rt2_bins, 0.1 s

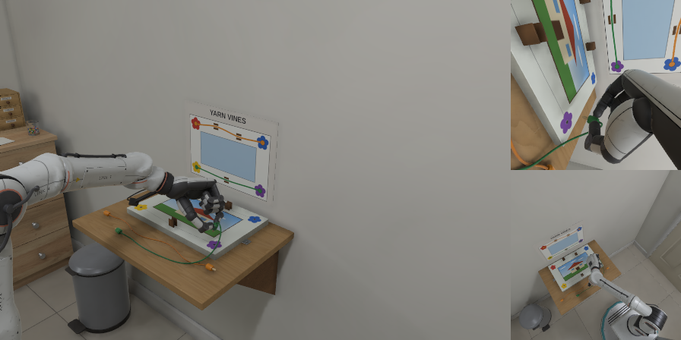R 669 -8 82, 13 -69 -71, 99 14 4, 2, tips 24 49 155, 26 81 157, 9 64 90, -14 60 80, -31 59 72. Base. Camera -66 -666 690, 75 54 -39, 60 -80 4

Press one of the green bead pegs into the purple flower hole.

0 131 132 127 146 130 127 255 128 128 128 128 127 128 128 128 128 128 128 128 128 128 128 128 128 128
